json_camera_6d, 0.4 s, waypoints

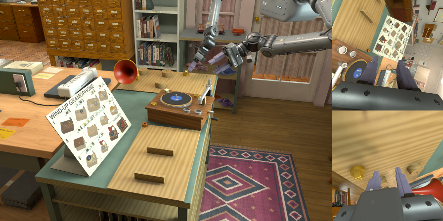R 166 -285 1968, -55 78 30, -17 24 -95, 37. L 214 -195 1283, -85 53 2, -48 -74 -47, 43. Base. Camera 798, -1 -87 -49
{"right": {"position": [0.166, -0.285, 1.968], "rotation": [0.816, 0.578, -0.001, -0.173, 0.243, -0.955], "gripper": 0.037}, "left": {"position": [0.214, -0.195, 1.283], "rotation": [0.237, 0.412, -0.880, -0.476, -0.741, -0.474], "gripper": 0.043}, "base": [0.000, 0.000, 0.000]}

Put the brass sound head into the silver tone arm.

{"right": {"position": [0.180, -0.312, 2.039], "rotation": [0.823, 0.564, 0.071, -0.247, 0.467, -0.849], "gripper": 0.037}, "left": {"position": [0.214, -0.195, 1.283], "rotation": [0.237, 0.412, -0.880, -0.476, -0.741, -0.475], "gripper": 0.043}, "base": [0.000, 0.000, 0.000]}
